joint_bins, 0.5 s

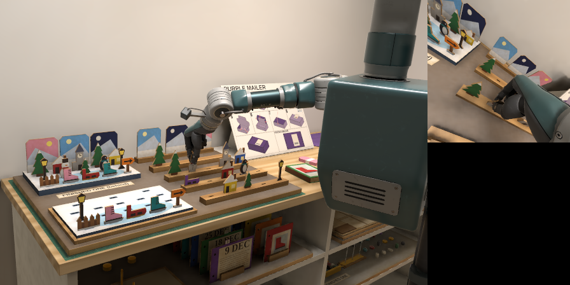R joints 85 56 -94 95 -130 67 -108, 628 -279 877, 0 0 -100, 92 -39 0, 0, tips 15 38 125, 16 55 126, 7 44 74, -10 40 66, -21 39 60. Torso joints 644. Base. Camera -88 752 1280, 51 -82 -27, -84 -54 6

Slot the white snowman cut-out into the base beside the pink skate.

137 127 133 132 136 140 124 0 130 136 125 130 121 125 128 128 124 128 128 124 129 129 124 128 128 128 128
